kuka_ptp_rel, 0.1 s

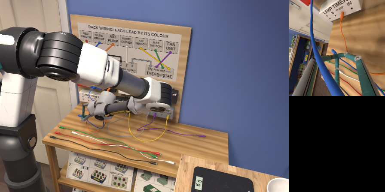R joints 47 44 -99 99 19 -16 -144, 535 -6 830, 38 62 -68, -36 -58 -73, 0, tips 0 -1 199, 6 3 201, -5 4 201. Torso joints 513. Base. Camera -521 -507 1629, 86 12 -50, 17 -99 4

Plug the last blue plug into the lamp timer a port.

PTP_REL {A1 -4.44, A2 -1.84, A3 4.89, A4 0.26, A5 -6.03, A6 -4.49, A7 4.69}
GRIP(60.7)
